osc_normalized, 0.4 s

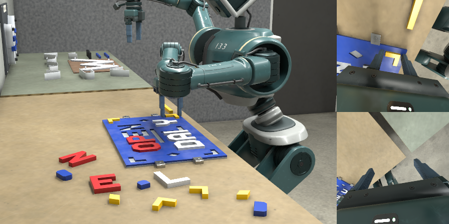R 301 -474 230, 0 0 -100, -51 -86 0, 110. L 280 16 22, 0 1 -100, -100 1 0, 48. Base. Camera 711 1513 422, -26 -93 -25, -96 27 0

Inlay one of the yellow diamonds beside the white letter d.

[0.000, 0.000, 0.000, 0.000, 0.000, 0.000, -1.00, -0.001, 0.000, 0.055, 0.000, 0.000, 0.000, 0.16, 0.000, 0.000, 0.000]
